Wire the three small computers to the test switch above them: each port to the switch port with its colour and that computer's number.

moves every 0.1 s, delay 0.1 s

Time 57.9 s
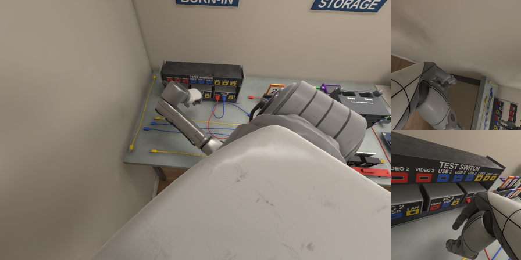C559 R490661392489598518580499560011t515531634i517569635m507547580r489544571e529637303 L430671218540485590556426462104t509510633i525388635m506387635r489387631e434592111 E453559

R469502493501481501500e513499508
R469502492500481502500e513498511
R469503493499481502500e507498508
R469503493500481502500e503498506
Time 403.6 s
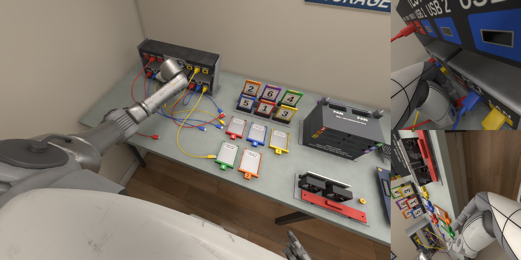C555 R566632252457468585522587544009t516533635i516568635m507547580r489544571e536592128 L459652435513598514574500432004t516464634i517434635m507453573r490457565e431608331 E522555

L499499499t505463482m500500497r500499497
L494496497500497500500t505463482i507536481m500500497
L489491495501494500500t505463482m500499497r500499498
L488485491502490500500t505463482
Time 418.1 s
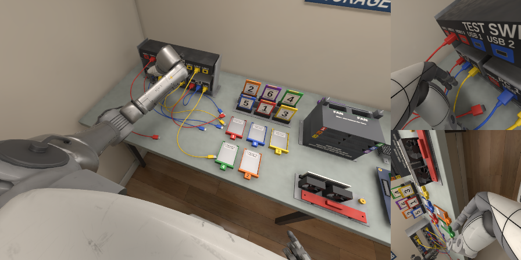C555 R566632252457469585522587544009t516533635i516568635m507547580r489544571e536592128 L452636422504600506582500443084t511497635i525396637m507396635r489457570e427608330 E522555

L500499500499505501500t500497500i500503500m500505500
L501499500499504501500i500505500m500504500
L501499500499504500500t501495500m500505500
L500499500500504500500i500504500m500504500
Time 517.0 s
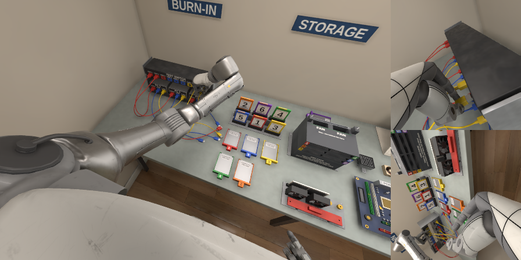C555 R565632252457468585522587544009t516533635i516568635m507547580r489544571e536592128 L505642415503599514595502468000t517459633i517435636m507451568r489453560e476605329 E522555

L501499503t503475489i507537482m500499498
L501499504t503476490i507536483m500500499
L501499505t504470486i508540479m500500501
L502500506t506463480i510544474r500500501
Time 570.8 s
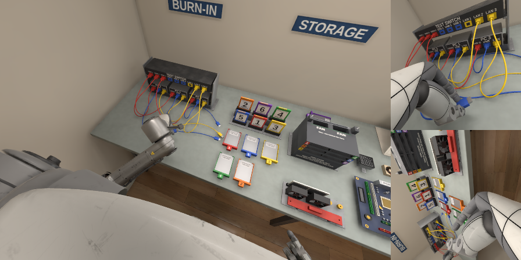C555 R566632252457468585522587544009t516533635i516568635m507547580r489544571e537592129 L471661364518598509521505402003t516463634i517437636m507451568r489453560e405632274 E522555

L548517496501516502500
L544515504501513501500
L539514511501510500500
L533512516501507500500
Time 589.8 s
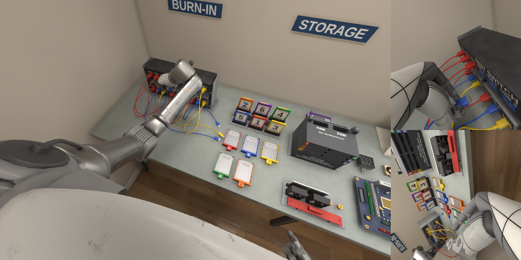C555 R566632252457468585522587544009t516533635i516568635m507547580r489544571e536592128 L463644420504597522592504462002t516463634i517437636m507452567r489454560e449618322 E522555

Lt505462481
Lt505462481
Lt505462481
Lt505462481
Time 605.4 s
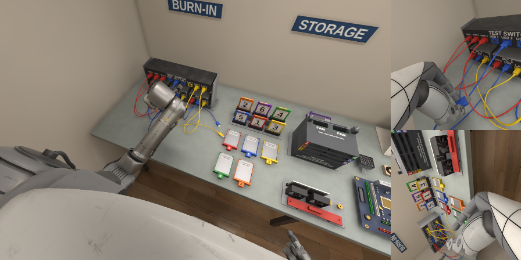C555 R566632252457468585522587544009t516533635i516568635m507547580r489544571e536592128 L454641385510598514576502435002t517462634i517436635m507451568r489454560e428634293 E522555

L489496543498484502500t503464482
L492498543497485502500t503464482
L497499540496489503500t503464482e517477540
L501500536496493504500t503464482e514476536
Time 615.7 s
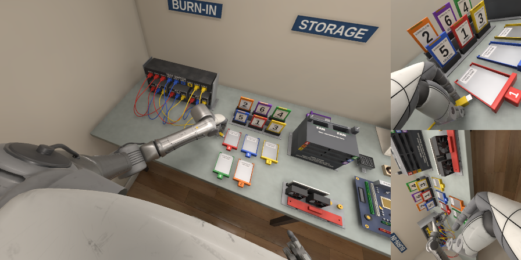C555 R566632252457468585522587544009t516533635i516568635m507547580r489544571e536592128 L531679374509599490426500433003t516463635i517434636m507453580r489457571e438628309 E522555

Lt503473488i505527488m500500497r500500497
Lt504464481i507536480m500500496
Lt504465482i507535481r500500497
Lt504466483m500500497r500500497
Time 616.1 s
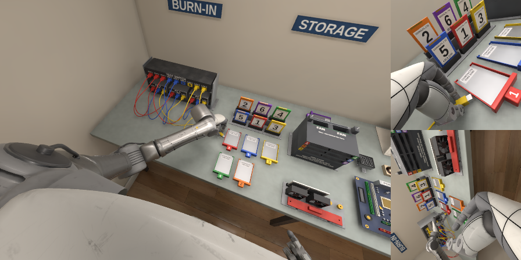C555 R566632252457468585522587544009t516533635i516568635m507547580r489544571e536592128 L531679373509599490426500433000t517460633i518436635m507453577r489457568e438628309 E522555

L499499499t504466483m500500497r500500497
Lt504466483i507536481m500500497r500500497
Lt504466483m500500497r500499497
L498498498t504466483m500500497r500499497
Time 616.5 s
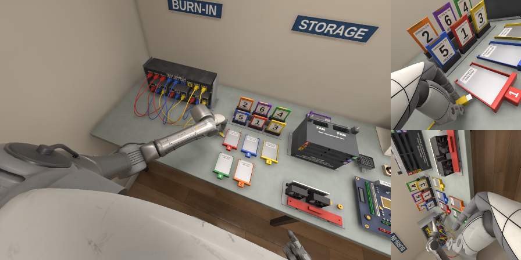C555 R566632252457468585522587544009t516533635i516568635m507547580r489544571e536592128 L531679373509599490426500433000t517460633i517436635m507453574r489456565e438628309 E522555

L492494495500498500500t504466483m500500497r500499497
L485491491501494500500t504466483m500500497r500499498
L477490485501490499500t504466483m500499497r500499498
L472491480501486499500t504466483r500498499
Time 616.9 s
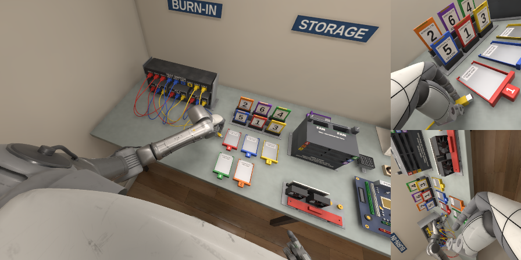C555 R566632252457468585522587544009t516533635i516568635m507547580r489544571e536592128 L526677371510599491430501428000t517460633i517436635m507453570r489455561e435629305 E522555

L470493477501484500500t504466483m500499498
L471495476500483500500t504466483
L471496476500482501500t504466483
L471497476500482501500t504466483
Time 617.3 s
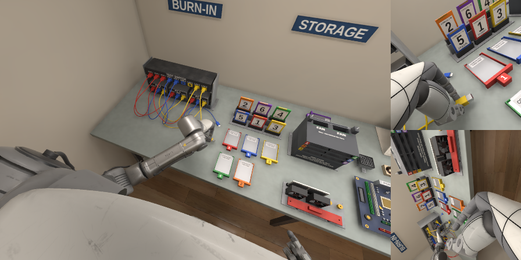C555 R566632252457468585522587544009t516533635i516568635m507547580r489544571e536592128 L513674361513599495450502413000t517460633i517436635m507451567r489453560e428635289 E522555

L471497477500482500500t504466483
L469496479500482500500t504466483
L468495483499482500500t503466483e497503465
L469495487499482500500t503466483e498501469
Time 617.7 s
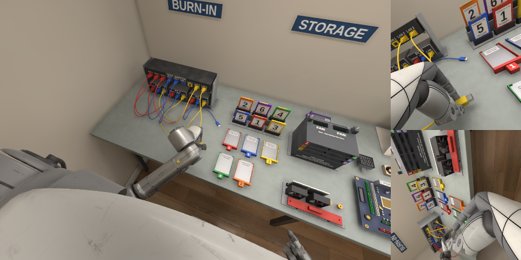C555 R566632252457468585522587544009t516533635i516568635m507547580r489544571e536592129 L500672352514599499476502403000t517460633i517436635m507451567r489453560e425639270 E522555

L470494491500481499500t503466483e501501471
L470493493500481498500t503466483e500501475
L470492496500482498500t503466483e492499486
L471491499500482498500t503466483e491498492
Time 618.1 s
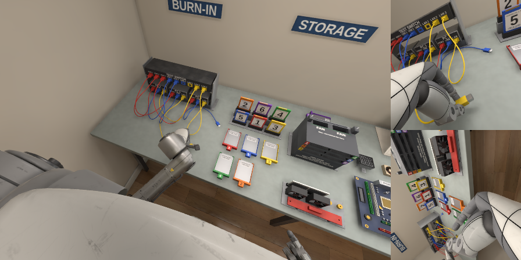C555 R566632252457468585522587544009t516533635i516568635m507547580r489544571e536592129 L487669349517598503504502400000t517460633i517436635m507451567r489453560e425640257 E522555

L472489502500482498500t503466483e499499491
L474488504500482498500t503466483e498499496
L477486507500482498500t503466483e495499505
L479483511501483498500t503466483e503501508
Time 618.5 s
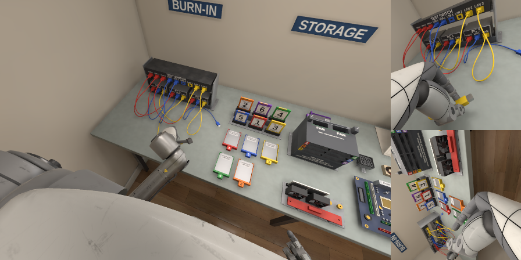C555 R566632252457468585522587544009t516533635i516568635m507547580r489544571e536592129 L475664350519598508531502405000t517460633i517436635m507451567r489453560e422639254 E522555

L481481514501483498500t503466483e508503512
L485479516501482498500t503466483e505502521
L489477518501482498500t503466483e510502525
L492477521502482498500t503466483e518502526
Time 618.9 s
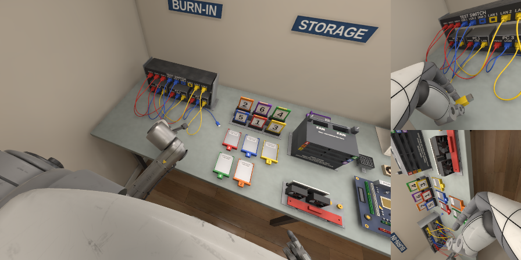C555 R566632252457468585522587544009t516533635i516568635m507547580r489544571e537592129 L467655357520597515555502417000t517460633i517436635m507451567r489453560e423639260 E522555

L496479523502482498500t503466483i507536480e515500533
L498479526501482499500t503466483e515498539
L501479532500483500500t503466483e526496545
L507481539499483501500t503466483e535493549
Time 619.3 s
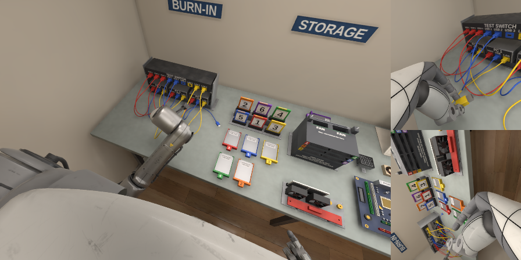C555 R566632252457468585522587544009t516533635i516568635m507547580r489544571e537592129 L465646368518596523576501435000t517460633i518436635m507451567r489453560e430639274 E522555

L514485544498484502500t503466483e539487553
L519490546497485503500t503466483e540482553
L520494544496488503500t503466483e536480549
L519497541496491503500t504466483e531478543
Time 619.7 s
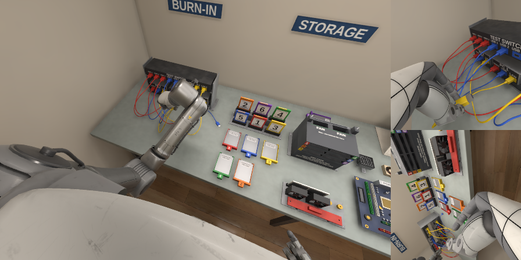C555 R566632252457468585522587543009t516533635i516568635m507547580r489544571e536592128 L471640387510597522589502455000t517460633i518436635m507451567r489453560e446634296 E522555

L517500537496495502500t504466483e525478536
L515502533497497502500t504466483e519479530
L512502528497499502500t504466483
L510503523497500501500t504466483
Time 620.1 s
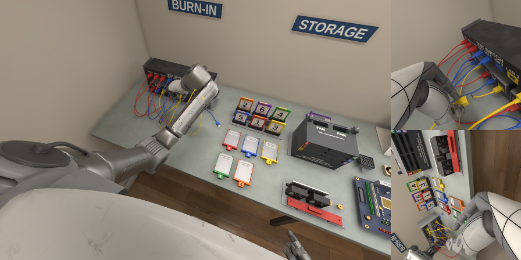C555 R566632252457468585522587544009t516533635i516568635m507547580r489544571e536592128 L478641403504599516592502462000t517460633i518436635m507451567r489453560e458624313 E522555

L509503518498500500500t504466483
L507502514t504466483
L503501507500500500500t504466483
Lt504466483
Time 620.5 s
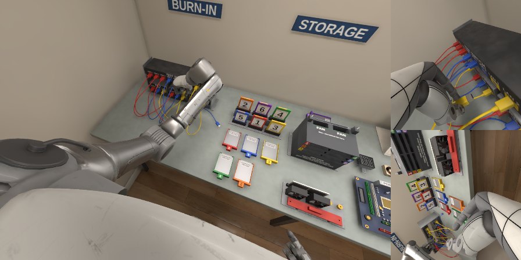C555 R566632252457468585522587544009t516533635i516568635m507547580r489544571e536592128 L482642411503599513593502462000t517460633i518436635m507451567r489453560e463617320 E522555

Lt504467483
L499499499t504467483
L500499501t504467483
L502499508t504467484
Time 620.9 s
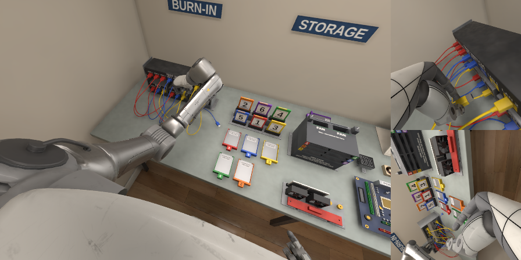C555 R566632252457468585522587544009t516533635i516568635m507547580r489544571e536592128 L482642411503599513593502462000t517460633i518436635m507451567r489453560e464617321 E522555

L505499516501499500500t504467484
L507499520t504467484
L507500518t504467484
L505499514t504467484
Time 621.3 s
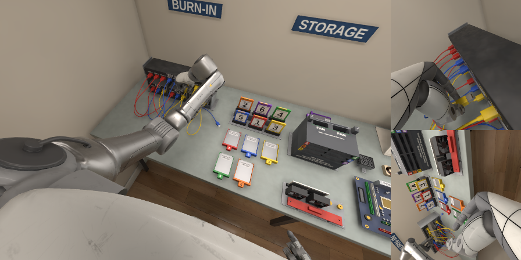C555 R566632252457468585522587544009t516533635i516568635m507547580r489544571e536592128 L485642418503599513593502463000t517460633i518436635m507451567r489453560e467612325 E522555

L503498509t504467484
L501498505t504467484i507536480
Lt504467484
Lt504467484
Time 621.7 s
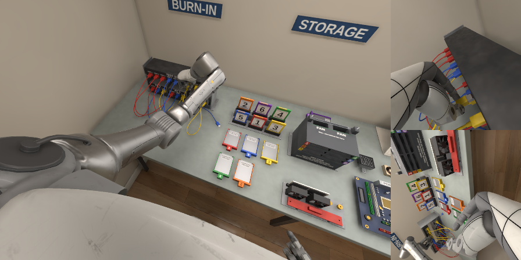C555 R565632252457468585522587544009t516533635i516568635m507547580r489544571e536592128 L486642422503599514593502463000t517460633i517436635m507451567r489453560e469608328 E522555

Lt504467483
Lt504467483
L500499500t504467484
L501499501t504467484
L501499502t504467484
L501499502t504467484
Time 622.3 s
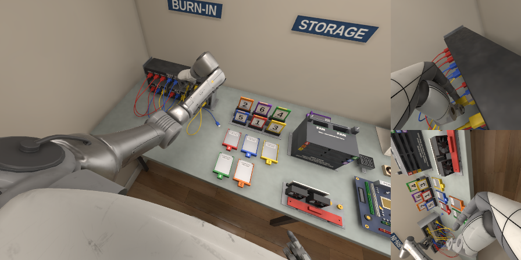C555 R566632252457468585522587544009t516533635i516568635m507547580r489544571e536592128 L487642422503599514593502463000t517460633i517436635m507451567r489453560e469608329 E522555

L500499502t504467484
L501499503t504467484
L501499504t504467484
L501499504t504467484
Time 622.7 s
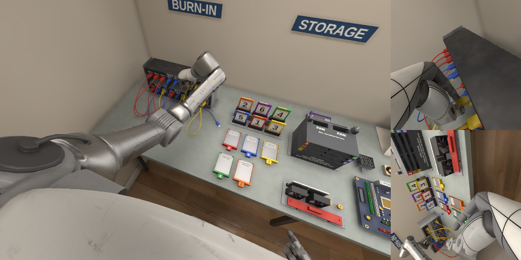C555 R566632252457468585522587544009t516533635i516568635m507547580r489544571e536592128 L487642424503599514593502463000t517460633i517436635m507451567r489453560e470607330 E522555

L501500504t503467484
L502500505t503467484
L502500506t503467484
L503500507500500499500t503467484
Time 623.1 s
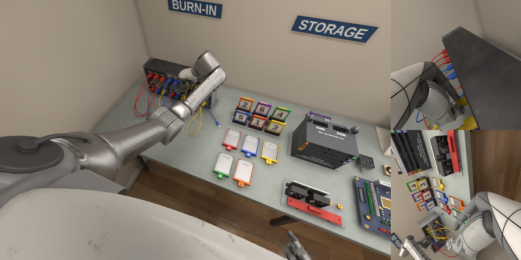C555 R566632252457468585522587544009t516533635i516568635m507547580r489544571e536592129 L488643425503599513593502463000t517460633i517436635m507452567r489453560e471605331 E522555

L503500508t503466484
L503500508t504465482i507535481
L502500506t504465482
Lt504465482
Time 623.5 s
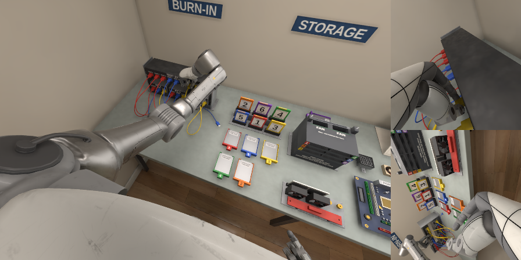C555 R566632252457468585522587544009t516533635i516568635m507547580r489544571e536592129 L488643427503599513593502464000t517461633i517436635m507452567r489453560e472603333 E522555

Lt504465482
Lt504465482
Lt503473488i505527487
L501500502t501490497i502510497
L500500499t500501500i499500500
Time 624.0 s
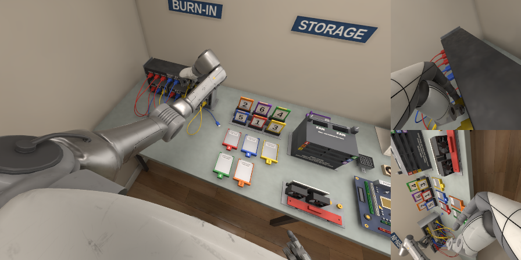C555 R566632252457468585522587544009t516533635i516568635m507547580r489544571e537592129 L488643427503599513593502464001t517460633i517436635m507451567r489453560e472603333 E522555

L499501499i499500500
L499500499t500501500i500500499
L498498498
L497495496t500502500i500499500
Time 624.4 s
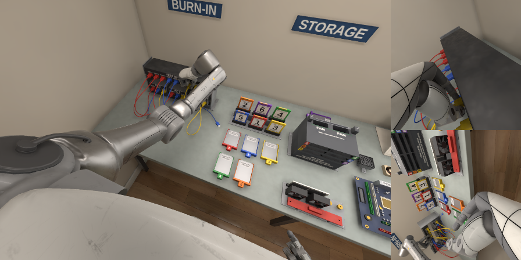C555 R566632252457469585522587543009t516533635i516568635m507547580r489544571e536592128 L488643426503599513593502463004t516463634i517434635m507451567r489453560e471604331 E522555

L497492495
L497489495t500501499i500499500
L497487493t500501500m500500501r500501501
L497486491t500504500i500498500m500501505r500502505
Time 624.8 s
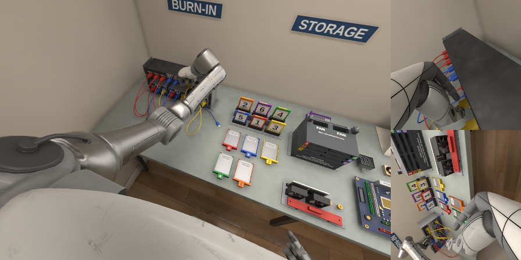C555 R566632252457468585522587544009t516533635i516568635m507547580r489544571e536592128 L487640425504599513593502463006t516464633i517433635m507451567r489453560e470606331 E522555

L501487485500503500500t499505501m500503506r500501506
L505489480500507500500i499498501m500500506r500501506e491513490
L508492480499513501500m500500504r500501505
L510496483499517501500i500499500r500502504
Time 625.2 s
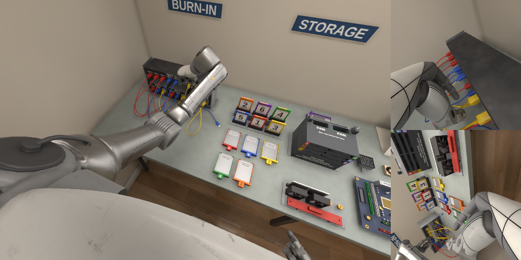C555 R565632252457468585522587544009t516533635i516568635m507547580r489544571e536592128 L488635418504599514591502459011t515469634i517430635m507454573r489455566e468610327 E522555

L512499486499518500500m500500502r500501503
L514501488499518500500m500500502
L515502489499518501500m500500502
L515503490499518501500m499500502
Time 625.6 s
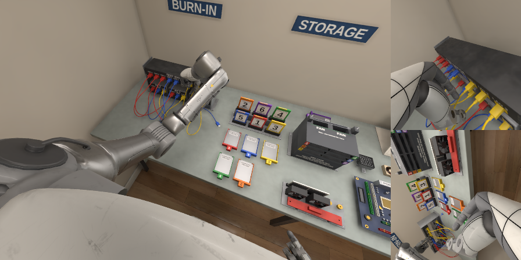C555 R566632252457468585522587544009t516533635i516568635m507547580r489544571e536592128 L493634412507599511577502436012t515470634i517429636m507453576r489457571e463616322 E522555

L515503490499518500500m499500502
L515503490499518500500m500500502
L515503491499518500500m500500502e490505497
L515505492499518500500e485503501
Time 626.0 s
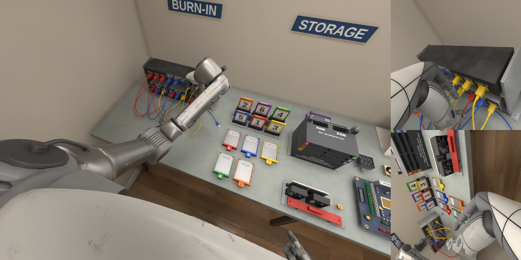C555 R566632252457468585522587544009t516533635i516568635m507547580r489544571e536592128 L501636408507599507556502417012t515470634i517429636m507453579r489456571e460619319 E522555

L515505492499518500500e486502501
L516504492500518500500
L516504492500518500500
L516504492499518500500
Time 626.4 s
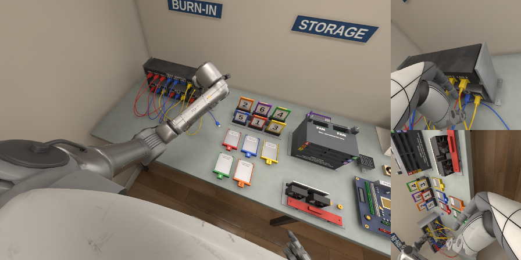C555 R566632252457468585522587544009t516533635i516568635m507547580r489544571e536592128 L508638405508600504531502405012t515470634i517429636m507453580r489456571e455620319 E522555

L515504492499518500500
L515504492500518500500
L515505492500518501500
L514507492500518501500
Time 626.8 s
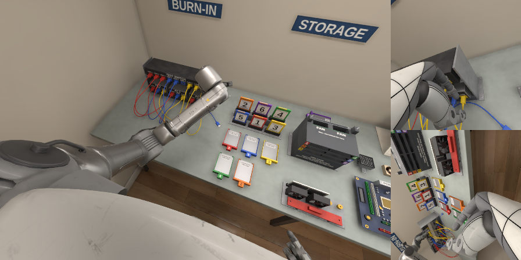C555 R566632252457468585522587544009t516533635i516568635m507547580r489544571e536592128 L515640401507600501504501400012t515470634i517429636m507453580r489456571e452621318 E522555

L514509493500518500500
L513510493500518500500
L511512494500518500500e489498503
L510514495500518500500e488497504
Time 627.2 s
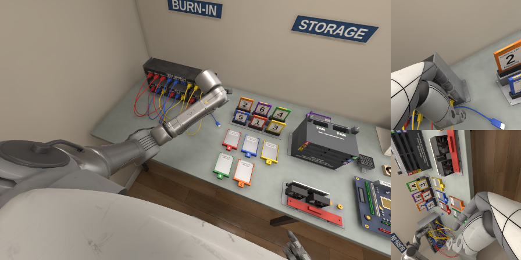C555 R566632252457468585522587544009t516533635i516568635m507547580r489544571e536592128 L522644398505600499476501403012t515470634i517429636m507453580r489456571e449621319 E522555

L508515495500518500500
L506516496500517500500
L504517497500518500500
L502517498501518500500
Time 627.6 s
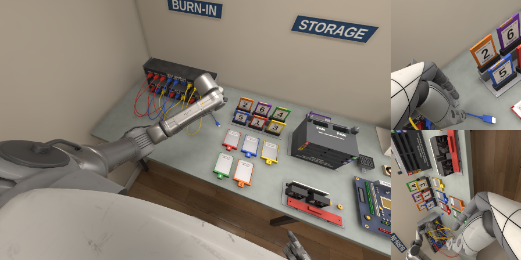C555 R566632252457468585522587544009t516533635i516568635m507547580r489544571e536592128 L526651396504600498450500413012t515470634i517429636m507453580r489456571e445620320 E522555

L501518499501518500500
L500518499500518501500
L500518499500518501500
L500518499500518500500
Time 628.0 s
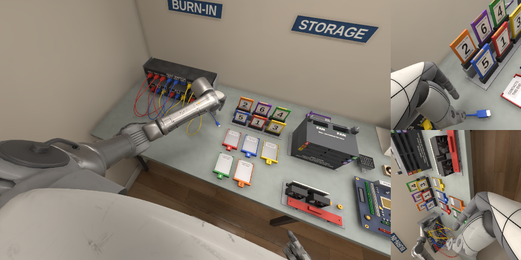C555 R566632252457468585522587544009t516533635i516568635m507547580r489544571e536592128 L527660396502600498428500430012t515470634i517429636m507453580r489456571e441617323 E522555

L499518500501518500500
L499518500501517500500
L499518500500512500500
L499518499500506500500
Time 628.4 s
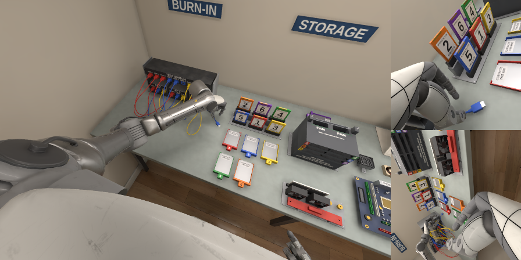C555 R566632252457468585522587544009t516533635i516568635m507547580r489544571e536592128 L527668396500600499412500453012t515470634i517429636m507453580r489456571e439614327 E522555

L500510499
L499502499
L499499499
hold
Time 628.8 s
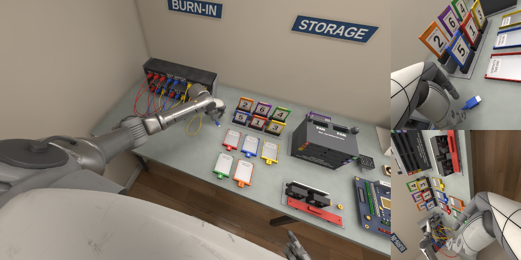C555 R566632252457468585522587544009t516533635i516568635m507547580r489544571e536592128 L527674396500600499409500458012t515470634i517429636m507453580r489456571e440613328 E522555

L500500499
L503504495
L505509491500499499500
L504511492
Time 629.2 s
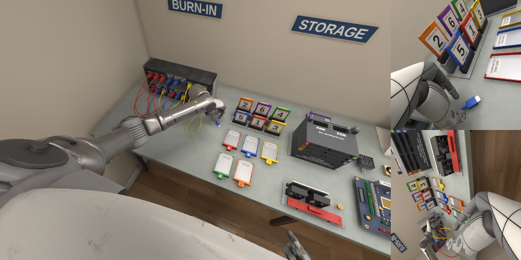C555 R566632252457468585522587544009t516533635i516568635m507547580r489544571e536592128 L527675395500600499410500457012t515470634i517429636m507453580r489456571e441614327 E522555

L502510495
L500507498
L499504499
hold
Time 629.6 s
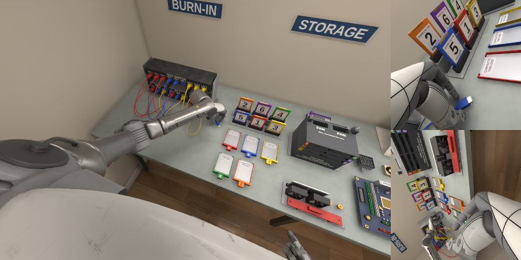C555 R566632252457468585522587544009t516533635i516568635m507547580r489544571e536592128 L529679393501600499410500457012t515470634i517429636m507453580r489456571e442616325 E522555

Lt500498500i499502500
Lt501495500i500505500
hold
Lt501495500i501506500
Lt501496500i501507499
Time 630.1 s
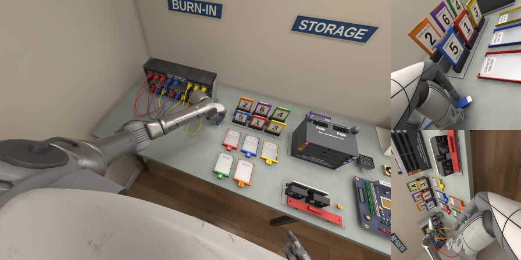C555 R566632252457468585522587544009t516533635i516568635m507547580r489544571e536592128 L529679393502600499410501457008t516466634i516431636m507453580r489456571e442616325 E522555

Lt501496500i501508499
Lt500500499i500504499
Lt501486495i502516494m500500499r500500499
Lt503472488i505530487m500500497r500500497
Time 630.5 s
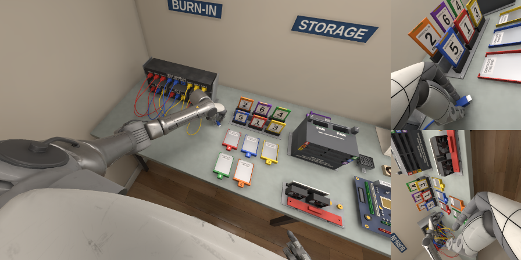C555 R566632252457468585522587544009t516533635i516568635m507547580r489544571e536592128 L529679393502600499410501457004t516464634i517433636m507453580r489456571e442616325 E522555

Lt505462482i508537481m500500496
Lt504463482i507536481r500500497
Lt504464482m500500497r500500497
Lt504464482m500500497r500500497
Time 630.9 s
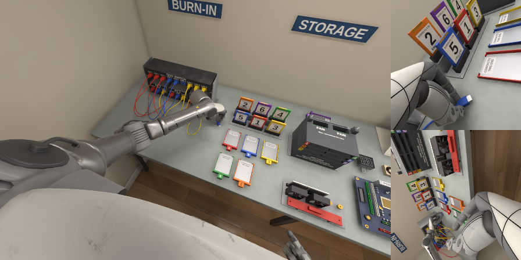C555 R566632252457468585522587544009t516533635i516568635m507547580r489544571e536592128 L529679393502600499410501457001t516462634i517436635m507453576r489456568e442616325 E522555

Lt504464482m500500497r500499497
Lt504464482m500500497r500499497
L498500498t504464482m500500497r500499497
L496496492500497500500t504464482m500500497r500499497
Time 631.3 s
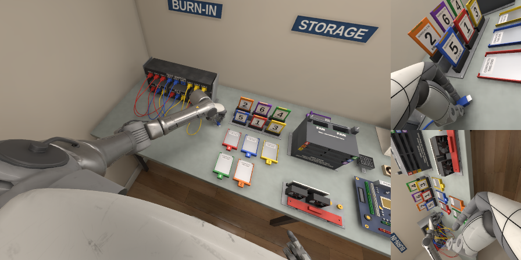C555 R566632252457468585522587544009t516533635i516568635m507547580r489544571e536592128 L529679393502600499410501457001t517462633i517436635m507453573r489456564e442616325 E522555

L493491483500494500500t504464483m500500497
L489489474500490500500t504464483m500499497r500499498
L486490467500486499500t504464482r500499499
L484493464501483499500t504464482m500499499
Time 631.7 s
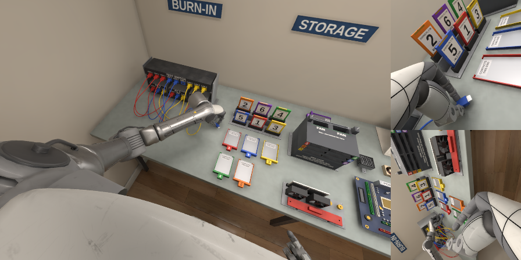C555 R566632252457468585522587544009t516533635i516568635m507547580r489544571e536592128 L526676386502600499414501449002t517462634i517436635m507453569r489454561e436621318 E522555

L482496463501482500500t504464482
L480497463500481500500t504464482
L479498464500481500500t504464482
L477498467500481500500t504464482
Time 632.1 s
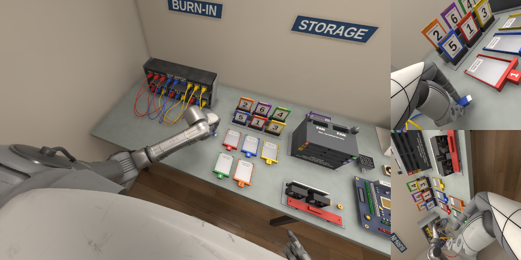C555 R566632252457468585522587544009t516533635i516568635m507547580r489544571e536592128 L518674371503600500431503428002t517462634i517436635m507452568r489454560e430632299 E522555

L475498470500481500500t504464482
L474498473500481500500t504464482
L472499475500481500500t504464482
L471498478500481500500t504464482
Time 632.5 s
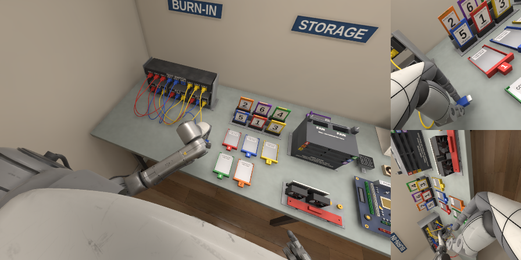C555 R566632252457468585522587544009t516533635i516568635m507547580r489544571e536592129 L508673358504600502455503411002t517462634i517436635m507452568r489454560e428638279 E522555

L471498480499481500500t504464482e498504465
L470497483499481500500t504464482e494501473
L469497486499481500500t504464482e488499481
L468496489500481500500t504464482e490499482
